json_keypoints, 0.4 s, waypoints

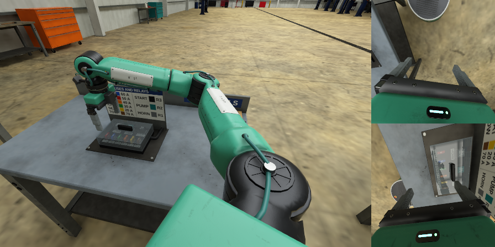R 634 -364 198, 1 0 -100, 34 -94 0, 110. L 479 147 372, 0 0 -100, 0 100 0, 110. Base. Head -58 37. Camera 101 -75 575, 42 -68 -61, -85 -53 0
{"right": {"points": [633.5, -364.6, 318.3, 612.2, -303.4, 198.3, 656.4, -425.2, 198.3]}, "left": {"points": [479.0, 147.3, 492.5, 478.8, 212.4, 372.5, 479.0, 82.4, 372.4]}, "base": [0.0, 0.0, 0.000], "head": [-1.016, 0.649]}

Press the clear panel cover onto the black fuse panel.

{"done": true}
